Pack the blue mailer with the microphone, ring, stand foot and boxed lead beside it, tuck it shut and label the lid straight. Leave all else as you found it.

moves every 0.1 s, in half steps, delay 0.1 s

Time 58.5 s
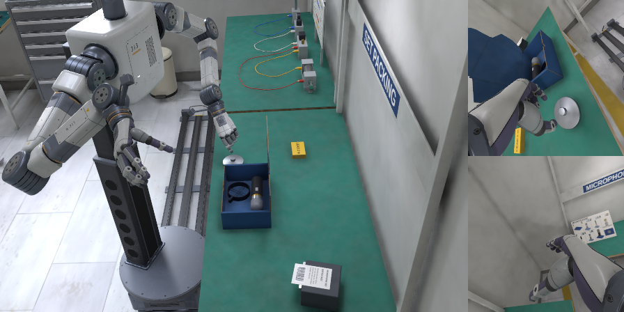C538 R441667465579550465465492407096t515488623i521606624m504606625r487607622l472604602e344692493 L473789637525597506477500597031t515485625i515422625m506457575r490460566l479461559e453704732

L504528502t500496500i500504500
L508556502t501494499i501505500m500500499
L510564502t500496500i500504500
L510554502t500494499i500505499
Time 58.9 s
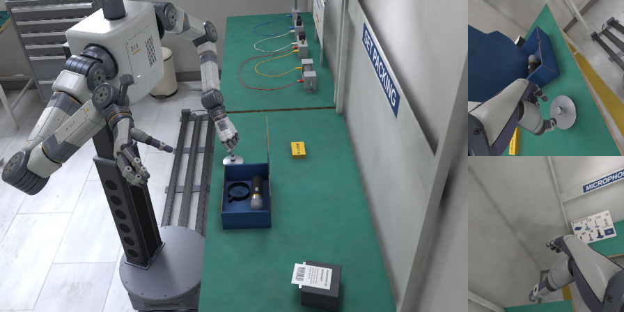C538 R441667465579550465465492407096t515488623i521606624m504606625r487607622l472604602e344692493 L474797638525597506477500597025t515481624i515425625m506457574r490460566l479461559e452707730

L506542502t500501500i499500500
L504532502t500501500i500499500m500500501
L502518502e504504494
Le508498498
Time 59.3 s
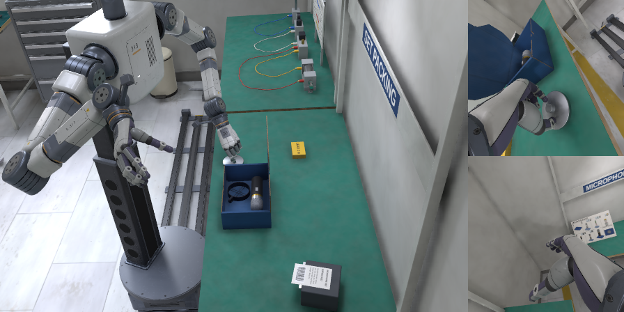C538 R441667465579550465465492407096t515488623i521606624m504606625r487607622l472604602e344692493 L476805638525597506477500597024t515480624i515426625m506457574r490460566l479461559e451712727

hold
hold
hold
L496468498t500505500i500496500
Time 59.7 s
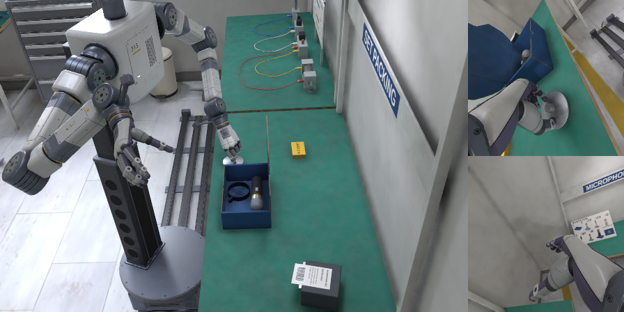C538 R441667465579551465465492407096t515488623i521606624m504606625r487607622l472604602e344692493 L476806638525597506477500597024t515480624i515426625m506457575r490460566l479461559e452712726

L490438496
L488424497
L488430499
L494454498
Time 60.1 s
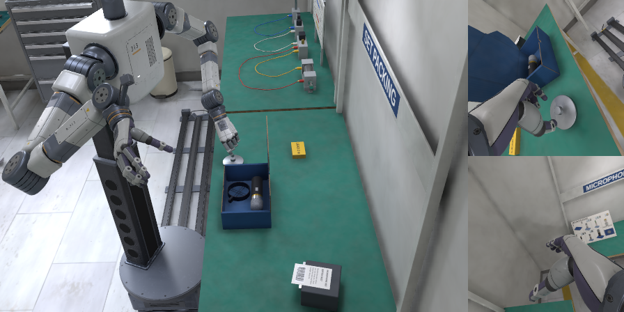C538 R441667465579550465465492407096t515488623i521606624m504606625r487607622l472604602e344692493 L474793637525597506477500597030t515485624i515422625m506457575r490460566l479461559e453707730

hold
hold
hold
hold
L504528502t500495500i500504500
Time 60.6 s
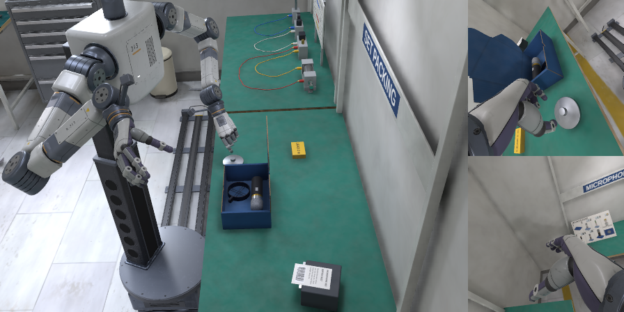C538 R441667465579550465465492407096t515488623i521606624m504606625r487607622l472604602e344692493 L473789637525597506477500597031t515485624i515422625m506457575r490460566l479461559e454704731

L508556502t500494500m500500499
L508564502t500496500
L508556502t500495500i500504500
L506544502t500501500i500499500
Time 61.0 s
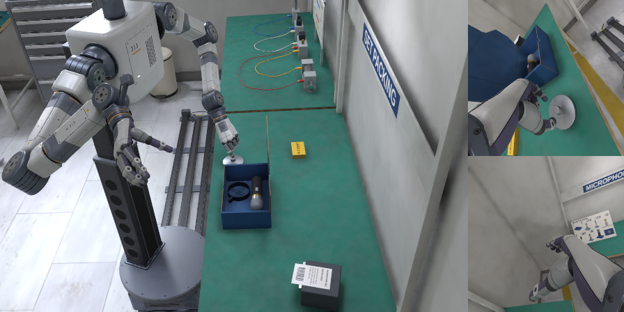C538 R441667465579550465465492407096t515488623i521606624m504606625r487607622l472604602e344692493 L475798638525597506477500597024t515480624i515426625m506457574r490460566l479461559e452708729

L504532502t500495499i500505499l500500499
L502516502t500502500i500499500m500500501l500500501
Ll500500501
L500500500
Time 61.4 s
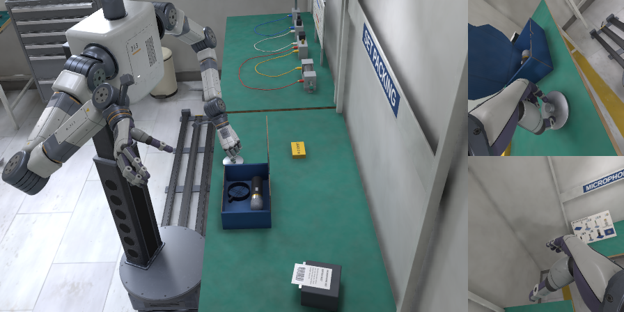C538 R441667465579550465465492407096t515488623i521606624m504606625r487607622l472604602e344692493 L476805638525597506477500597020t515477624i515428625m506457574r490460566l479461559e451712727

hold
hold
Lt500495500i500504500
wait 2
Lt500496500i500504500
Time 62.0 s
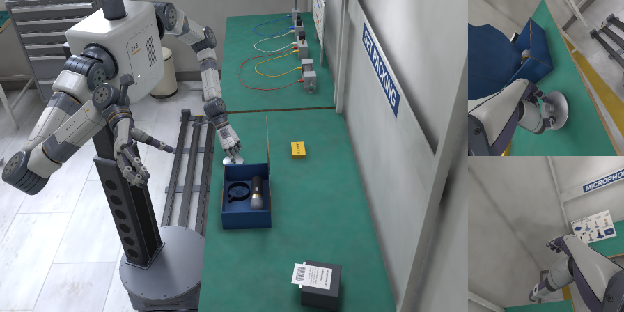C538 R441667465579550465465492407096t515488623i521606624m504606625r487607622l472604602e344692493 L476805638525597506477500597019t515477624i515429625m506457575r490460566l479461560e451712727

hold
Lt500497500i500504500
Lt500497500i500504500
Lt500497500i500504500
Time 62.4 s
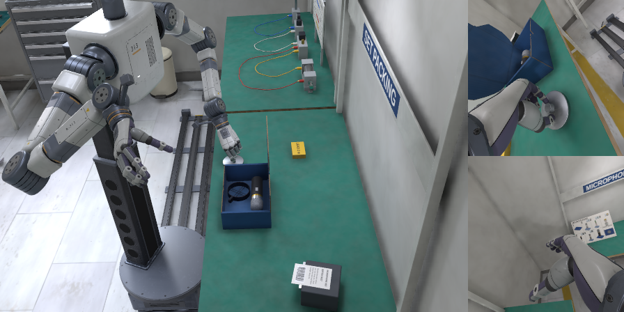C538 R441667465579550465465492407096t515488623i521606624m504606625r487607622l472604602e344692493 L476805638525597506477500597013t515473624i515433625m506457575r490460566l479461560e451712727

Lt500496500i500499500
Lt500496500
Lt500496500
Lt500496499i500506499m500500499l500500499
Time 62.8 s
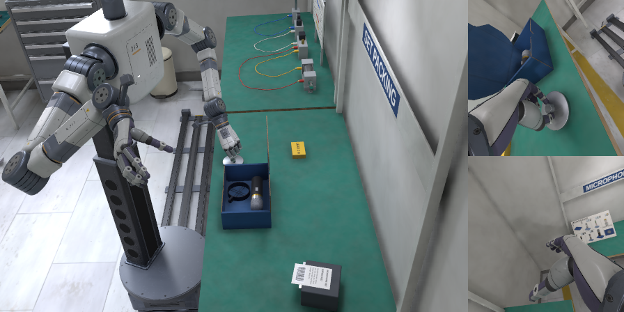C538 R441667465579550465465492407096t515488623i521606624m504606625r487607622l472604602e344692493 L476805638525597506477500597010t515469624i516433625m506457575r490460566l479461560e451712727

Lt501484494i502519494m500500497r500500498l500500498
Lt503472488i505530488r500500497l501500497
Lt504469485i506531486m500500497r500500497
Lt504469485i506531486m500500497r500500497l501499497
